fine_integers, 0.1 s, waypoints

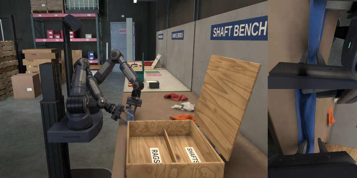R 385 -66 833, 86 -6 -50, 50 9 86, 38. L 393 75 821, -25 -1 -97, -97 -1 25, 26. Base. Camera 410 -1435 1374, 0 97 -23, 100 -1 -1
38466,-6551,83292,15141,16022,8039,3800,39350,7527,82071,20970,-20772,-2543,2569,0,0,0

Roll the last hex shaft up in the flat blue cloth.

38478,-6526,83398,15023,16077,8052,4813,39338,7552,82047,20987,-20807,-2521,111,-37,-35,1
